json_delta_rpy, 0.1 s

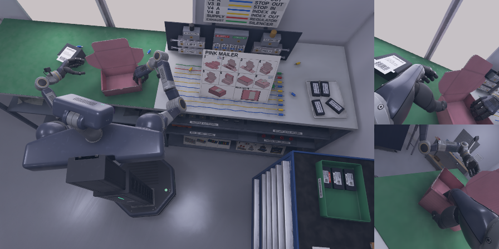R 528 -116 870, -2 20 -98, -18 96 20, 2, tips 18 44 120, 22 62 124, 4 61 123, -12 60 121, -27 62 109. L 577 204 1005, 12 -92 -38, -99 -10 -8, 66, tips 15 -6 124, 21 -87 126, 4 -87 125, -13 -88 121, -27 -90 109. Base. Camera -317 -346 2140, 38 -2 -92, -9 -100 -1

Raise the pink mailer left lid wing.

{"right": {"grip": 0.00}, "left": {"position": {"x": 4.3, "y": -13.8, "z": 0.7}, "rotation": {"roll": -0.3, "pitch": 0.3, "yaw": 0.5}, "grip": 0.70}}
